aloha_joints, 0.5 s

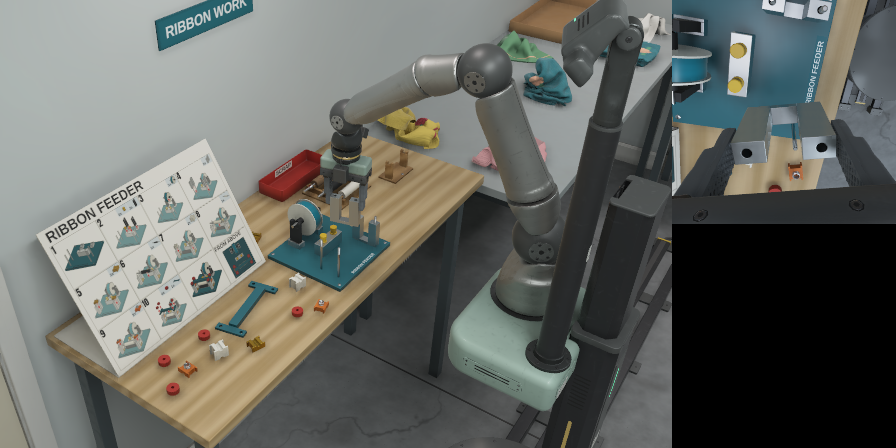R joints -24 19 -21 110 9 53 74, 498 49 192, 0 0 -100, -97 -25 0, 72. Torso joints 559. Base. Camera -328 1265 1174, 47 -67 -58, -81 -58 1
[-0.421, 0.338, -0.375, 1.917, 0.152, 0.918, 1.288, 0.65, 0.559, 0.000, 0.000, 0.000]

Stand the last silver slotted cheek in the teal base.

[-0.544, 0.397, -0.381, 1.907, 0.185, 0.872, 1.632, 0.59, 0.559, 0.000, 0.000, 0.000]
